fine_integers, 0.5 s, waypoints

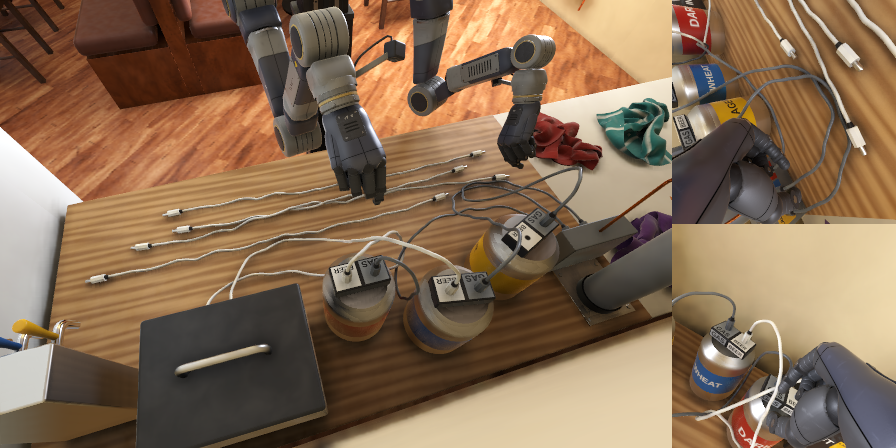R 584 -102 297, 21 13 -97, 98 0 21, 12, tips 15 28 124, 16 66 125, 6 44 74, -10 40 66, -22 39 59. L 477 354 120, 49 50 -71, -37 86 36, 12, tips 15 -28 124, 15 -66 125, 6 -43 74, -10 -40 66, -22 -39 60. Base. Camera 885 -253 736, -50 15 -85, 28 96 0
58420,-10171,29733,21565,21772,3756,1234,1508,2760,12439,1554,6608,12548,622,4379,7434,-958,3993,6586,-2151,3916,5908,47652,35440,12028,-3285,24316,6235,1189,1502,-2765,12419,1516,-6579,12527,635,-4328,7413,-982,-4013,6603,-2162,-3924,5953,0,0,0

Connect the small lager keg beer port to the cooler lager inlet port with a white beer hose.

54226,-28507,23815,20325,21059,818,1251,1497,2771,12438,1492,6691,12558,614,4373,7396,-966,4026,6553,-2135,3918,5914,46419,24392,11199,-8921,23248,6003,1204,1449,-2689,12437,1434,-6654,12539,623,-4356,7447,-992,-4033,6566,-2133,-3923,5927,5,-14,-7
